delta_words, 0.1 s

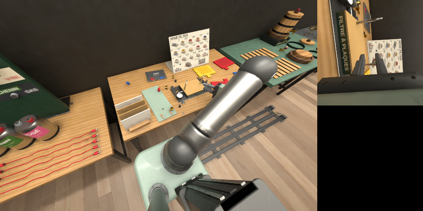R 351 577 558, -69 19 70, -8 -98 19, 24. Base. Camera 676, 0 83 56, 100 0 0

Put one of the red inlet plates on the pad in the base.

R right 0 B500497500
